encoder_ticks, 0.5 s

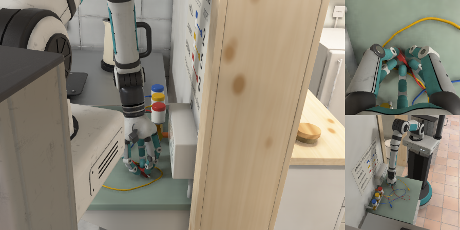R joints -1 55 108 -25 29 -27, 486 -42 20, -17 -21 -96, 60 75 -27, 29, tips 0 -24 147, 20 -7 147, 13 18 146, -12 17 146, -20 -7 147. Torso joints 859. Base. Camera -324 -282 625, 87 18 -46, 23 -97 6
2033,2673,3277,1764,2383,1742,29,0,-24,147,20,-7,147,13,18,146,-12,17,146,-20,-7,147,859,0,0,2048

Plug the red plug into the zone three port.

2013,2683,3253,1809,2403,1759,26,0,-19,146,21,-7,147,13,18,147,-13,17,147,-20,-7,147,859,0,0,2048
